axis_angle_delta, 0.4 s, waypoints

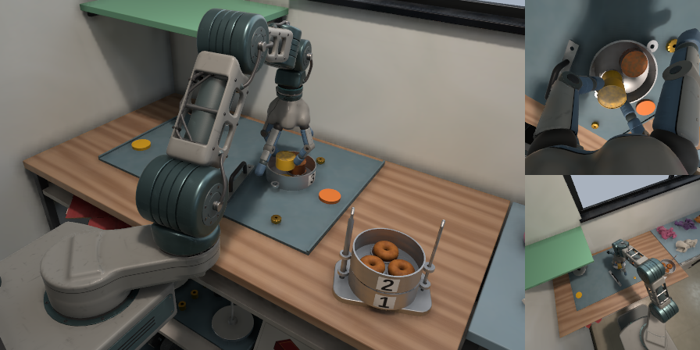R 627 -39 91, 0 0 -100, -1 -100 0, 46, tips 0 -32 158, 120 0 142, 0 33 158, -120 0 142. Base. Camera -223 -524 667, 70 46 -55, 56 -83 2

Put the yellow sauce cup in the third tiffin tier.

position: -0.1 -0.1 -1.9; rotation: 0.25 -0.95 -0.20 0.2; gripper: 3.2; thumb: 0.0 0.3 -0.1; index: 0.0 0.0 -0.1; middle: 0.0 -0.4 -0.1; ring: 0.1 0.0 0.1
base: 0.0 0.0 0.0
